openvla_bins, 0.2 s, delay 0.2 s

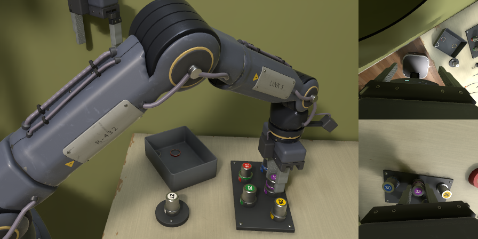R 210 132 792, 0 84 54, 17 53 -83, 34. L -181 -168 810, 0 84 54, 78 34 -52, 110. Camera 586, 0 -84 -54

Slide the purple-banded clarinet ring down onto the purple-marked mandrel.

129 130 130 128 128 128 55 128 128 128 128 128 128 255
